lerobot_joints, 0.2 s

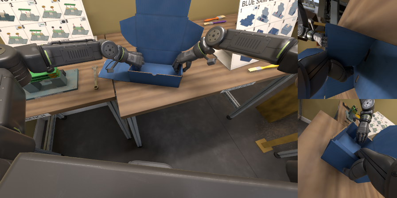R joints 96 35 -111 77 131 -50 -59, 569 -103 36, 0 0 -100, 11 99 0, 4, tips 13 36 101, 17 51 104, 4 53 103, -10 53 103, -23 54 92. L joints 88 44 -104 90 109 -26 -78, 606 109 23, 59 -8 -80, 13 99 0, 0, tips 16 -30 102, 18 -40 105, 3 -37 103, -10 -35 100, -23 -39 92. Torso joints 690. Base. Head 6 57. Camera 121 8 467, 54 5 -84, 10 -99 0
{"right_j1.pos": 96.0, "right_j2.pos": 34.8, "right_j3.pos": -110.8, "right_j4.pos": 77.5, "right_j5.pos": 131.2, "right_j6.pos": -50.1, "right_j7.pos": -58.8, "right_grip.pos": 5, "right_thumb_x.pos": 13.3, "right_thumb_y.pos": 35.6, "right_thumb_z.pos": 100.8, "right_index_x.pos": 16.6, "right_index_y.pos": 51.2, "right_index_z.pos": 103.8, "right_middle_x.pos": 3.8, "right_middle_y.pos": 52.7, "right_middle_z.pos": 103.2, "right_ring_x.pos": -10.4, "right_ring_y.pos": 53.5, "right_ring_z.pos": 102.8, "right_little_x.pos": -23.1, "right_little_y.pos": 54.1, "right_little_z.pos": 91.7, "left_j1.pos": 87.6, "left_j2.pos": 43.7, "left_j3.pos": -104.0, "left_j4.pos": 90.3, "left_j5.pos": 108.9, "left_j6.pos": -26.4, "left_j7.pos": -77.9, "left_grip.pos": 0, "left_thumb_x.pos": 16.0, "left_thumb_y.pos": -30.0, "left_thumb_z.pos": 102.4, "left_index_x.pos": 17.9, "left_index_y.pos": -40.4, "left_index_z.pos": 104.9, "left_middle_x.pos": 3.0, "left_middle_y.pos": -37.2, "left_middle_z.pos": 102.6, "left_ring_x.pos": -9.9, "left_ring_y.pos": -34.6, "left_ring_z.pos": 99.8, "left_little_x.pos": -22.7, "left_little_y.pos": -38.7, "left_little_z.pos": 91.8, "t1.pos": 690.0, "forward.pos": 0.0, "left.pos": 0.0, "turn_left.pos": 0.0, "pan.pos": 5.8, "tilt.pos": 57.3}

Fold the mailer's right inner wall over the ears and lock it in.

{"right_j1.pos": 95.7, "right_j2.pos": 35.1, "right_j3.pos": -110.8, "right_j4.pos": 77.1, "right_j5.pos": 131.2, "right_j6.pos": -50.3, "right_j7.pos": -59.2, "right_grip.pos": 0, "right_thumb_x.pos": 15.5, "right_thumb_y.pos": 55.1, "right_thumb_z.pos": 90.9, "right_index_x.pos": 16.8, "right_index_y.pos": 33.2, "right_index_z.pos": 95.8, "right_middle_x.pos": 4.2, "right_middle_y.pos": 45.0, "right_middle_z.pos": 100.1, "right_ring_x.pos": -9.7, "right_ring_y.pos": 47.8, "right_ring_z.pos": 100.8, "right_little_x.pos": -22.3, "right_little_y.pos": 51.5, "right_little_z.pos": 91.0, "left_j1.pos": 86.2, "left_j2.pos": 43.9, "left_j3.pos": -103.6, "left_j4.pos": 90.4, "left_j5.pos": 108.7, "left_j6.pos": -24.8, "left_j7.pos": -79.7, "left_grip.pos": 0, "left_thumb_x.pos": 16.0, "left_thumb_y.pos": -57.0, "left_thumb_z.pos": 88.4, "left_index_x.pos": 14.8, "left_index_y.pos": -19.4, "left_index_z.pos": 92.9, "left_middle_x.pos": 4.0, "left_middle_y.pos": -33.2, "left_middle_z.pos": 99.6, "left_ring_x.pos": -9.9, "left_ring_y.pos": -34.4, "left_ring_z.pos": 99.7, "left_little_x.pos": -23.0, "left_little_y.pos": -38.3, "left_little_z.pos": 91.7, "t1.pos": 689.2, "forward.pos": -0.1, "left.pos": -0.1, "turn_left.pos": 0.0, "pan.pos": 5.8, "tilt.pos": 57.3}
